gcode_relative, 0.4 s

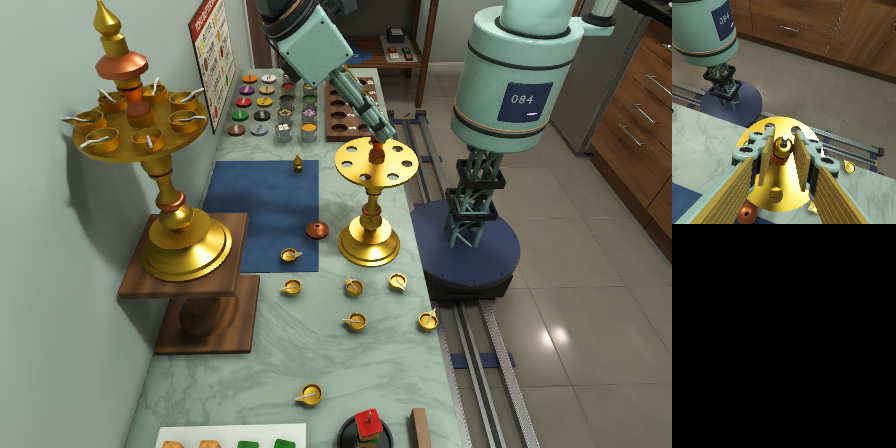R 528 -467 324, -12 59 -80, 98 21 0, 28. Camera 1197 -564 726, -71 2 -70, 3 100 1

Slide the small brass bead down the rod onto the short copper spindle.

G91 G1 X-0.1 Y0.0 Z-4.3 A-0.2 B0.2 C0.0 S45.7
